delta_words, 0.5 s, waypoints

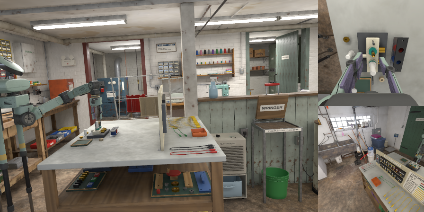R -501 312 1909, 0 100 0, 100 0 -3, 45. Base. Camera 1316, -1 13 99, 100 6 0

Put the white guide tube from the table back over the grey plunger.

R left 85 down 23 near 20 tipaway 0
